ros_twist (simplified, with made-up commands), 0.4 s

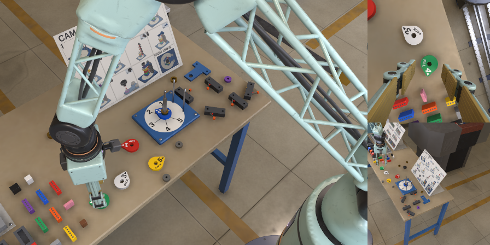R 569 401 874, 0 -2 -100, -87 49 -1, 62. Camera 85 585 1860, 41 -43 -80, -68 -73 5

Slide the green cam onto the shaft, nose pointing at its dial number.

twist: {linear: {x: -0.001, y: 0.002, z: -0.025}, angular: {x: 0.00, y: 0.00, z: 0.02}}
gripper: {position: 0.062}
